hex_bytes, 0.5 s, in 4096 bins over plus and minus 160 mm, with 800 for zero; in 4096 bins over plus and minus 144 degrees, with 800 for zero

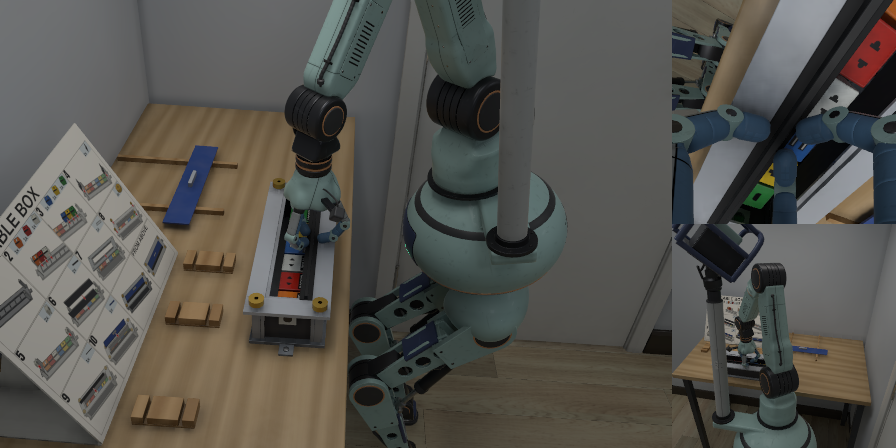R -4 743 949, 0 100 -1, -100 0 4, 22, tips 0 -20 133, 15 10 132, -15 10 132. Base. Camera 1620, 3 59 80, 100 -6 0

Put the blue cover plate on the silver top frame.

80C7FD751800800800D7980080080080080080080A7F380B800800800
